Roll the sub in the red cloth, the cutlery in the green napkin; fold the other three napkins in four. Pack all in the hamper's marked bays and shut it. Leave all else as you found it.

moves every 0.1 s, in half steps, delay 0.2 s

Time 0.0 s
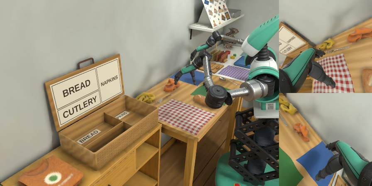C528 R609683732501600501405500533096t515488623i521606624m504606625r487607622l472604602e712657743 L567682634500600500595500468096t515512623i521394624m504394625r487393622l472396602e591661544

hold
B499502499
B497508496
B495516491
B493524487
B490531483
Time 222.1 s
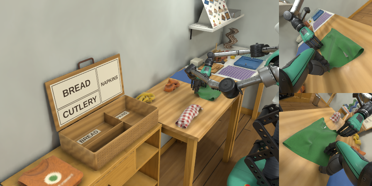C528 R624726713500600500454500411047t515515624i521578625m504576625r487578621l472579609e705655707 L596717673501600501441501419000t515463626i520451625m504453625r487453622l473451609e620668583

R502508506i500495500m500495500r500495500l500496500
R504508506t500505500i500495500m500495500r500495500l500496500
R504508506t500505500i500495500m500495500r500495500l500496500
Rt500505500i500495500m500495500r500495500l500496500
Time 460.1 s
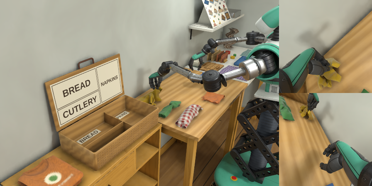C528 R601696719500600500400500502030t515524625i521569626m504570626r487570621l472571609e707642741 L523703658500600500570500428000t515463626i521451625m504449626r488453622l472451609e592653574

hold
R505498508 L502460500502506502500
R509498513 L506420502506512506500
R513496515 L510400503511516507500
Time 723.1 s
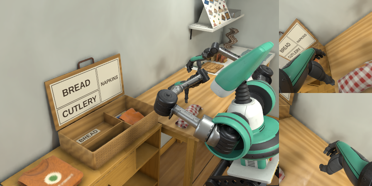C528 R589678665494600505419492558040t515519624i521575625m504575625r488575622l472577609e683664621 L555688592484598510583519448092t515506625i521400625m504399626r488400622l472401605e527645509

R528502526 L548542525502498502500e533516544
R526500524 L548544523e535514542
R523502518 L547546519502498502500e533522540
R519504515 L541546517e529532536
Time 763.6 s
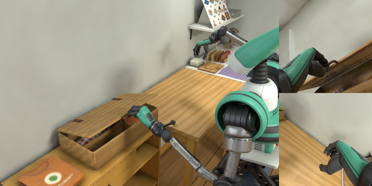C528 R597654672494600504419493558040t515519624i521575625m504575625r488575622l472577609e686641618 L486679533426533559525595479000t514463624i520452623m504452623r488450621l472449609e584710443

Lt502488496i500504499
L504498498l501502499
L506506498m500501500
L508516495
L508524495
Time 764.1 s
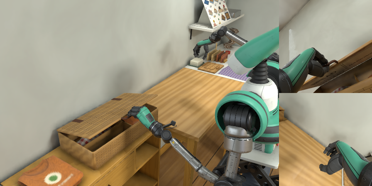C528 R597654672494600504419493558040t515519624i521575625m504575625r488575622l472577609e686641618 L486679533426533559525595479000t514462624i521452624m504453624r488450621l472448609e585710443

L510528493500500498500i499505498
L510532493
L508534493m500501500
L508532495i500505498
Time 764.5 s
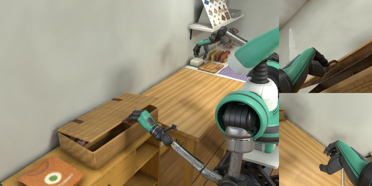C528 R597654672494600504419493558040t515519624i521575625m504575625r488575622l472577609e686641618 L487687532427533559526594479000t514462624i520452624m504453624r488450621l472448609e591711445

L506530496
L506526496t503487496
L504522498m500501499
L504520498e520502521
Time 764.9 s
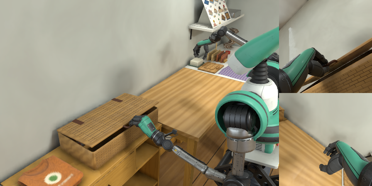C528 R597654672494600504419493558040t515519624i521575625m504575625r488575622l472577609e686641618 L488692531427533559526594479000t515462624i521452624m504453624r488450621l473448609e597712450

L504518498e517500519
L502514498m500501500
L502512498
L502510498500498498500
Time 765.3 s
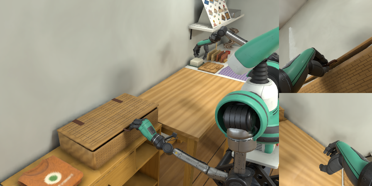C528 R597654672494600504419493558040t515519624i521575625m504575625r488575622l472577609e686640618 L488697531427533559526594479000t515462624i521452624m504454624r488450621l473448609e600712453

L502508500
hold
hold
hold
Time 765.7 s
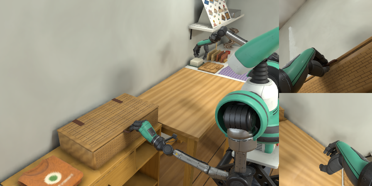C528 R597654672494600504419493558040t515519624i521575625m504575625r488575622l472577609e686641618 L488699531426534558527594479000t515462624i521452624m504454624r488450621l473448609e601712455

L502500498
L502502498
L504504498
L504502498
L502502498
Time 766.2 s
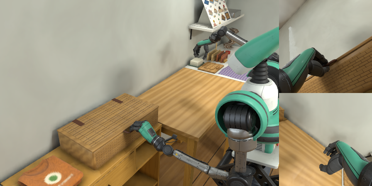C528 R597654672494600504419493558040t515519624i521575625m504575625r488575622l472577609e686641618 L489699531426534558527594479000t515462624i521452624m504454624r488450621l473448609e601712455

L504502498
L504502498
Lt502488496i499506498
Lm500502499
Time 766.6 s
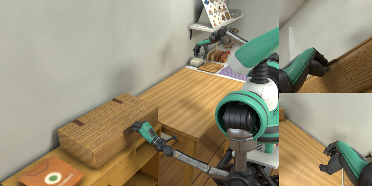C528 R597654672494600504419493558040t515519624i521575625m504575625r488575622l472577609e686640618 L489700531426534558527594479000t515462624i520451625m504454624r488450621l473447609e602712455

hold
Lt501491497i500506498m500501499l501502499
L502498498t501497499i500502499m500501500l500501500
L502496498t500501500i500499500m500499500r500499500l500499500
Lt500501500m500498500r500498500l500498500
Lt500501500i500498500m500497500r500497500l500498500
Lt500501500i500497500m500497500r500497500l500497500
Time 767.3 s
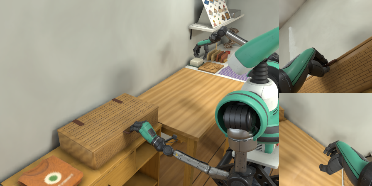C528 R597654672494600504419493558040t515519624i521575625m504575625r488575622l472577609e686641618 L489699531426534558527594479000t515464624i520450625m504452624r488449621l473446609e601712455

Lt500505499i500492500m500493500r500493500l500494500
Lt501512500i500486501m500485501r500489500l500491500
Lt501516500i500484500m500480501r500484500l500485500
Lt500511500i500486500m500484501r500487501l500490500
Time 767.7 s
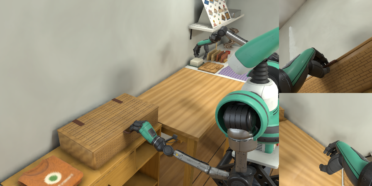C528 R597654672494600504419493558040t515519624i521575625m504575625r488575622l472577609e686640618 L489699531426534558527594479012t515470624i520442625m504444624r488441621l473440609e602712455

Lt500503500r500491501l500491500
Ll500495500
Li501499500
hold
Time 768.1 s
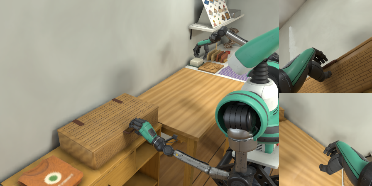C528 R597654672494600504419493558040t515519624i521575625m504575625r488575622l472577609e686641618 L489699531426534558527594479036t515480624i520428625m504428625r488427622l473427610e602712455

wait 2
R502500498t500494500i500506500m500506500r500506500l500506500 L510498493t500505500i500494500m500494500r500494500l499494500
R504500498t500488500i500511500m500511500r500512500l500512500 L519498487t500511500i500489500m500488500r500489500l500491500
R504498498t500484500i500515500m500515500r500515500l500515498 L525498482t500516500i500485500m500484500r500486500l500485499
R504498498t500483500i500516500m500516500r500517500l500513496 L523498482t500517500i500483500m500483500r500484500l500484497
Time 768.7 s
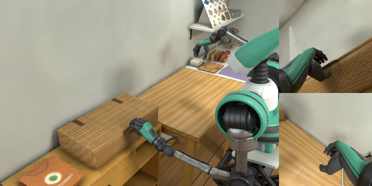C528 R598654672494600504419493558057t515511625i521583625m504583625r488584622l472587609e687640617 L491699529426534558527594479052t515487624i521419625m504419625r488419622l473418610e604711453

R504498498t500483500i500514501m500517500r500516500l500512495 L521498482t500517500i500483500m500483500r500483499l500486495
R504500498t500485498i500514499m500515500r500515499l500511495 L519498483t500517499i500484499m500483500r500482499l499488494e516494479
R504500496r500508499 L519496485l500493496
R506500496r500504500 L517498487l499494497
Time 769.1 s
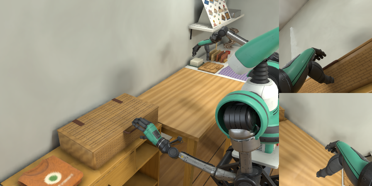C528 R598654671494600504419493558096t515490624i521603625m504604625r488604622l472603603e688640617 L496699525426534558527594479096t515510624i522396625m504396626r488396622l473401605e608710450

R506498496 L515496489l499495497
L511496489
R504500498 L509494491
R506500496 L509492491
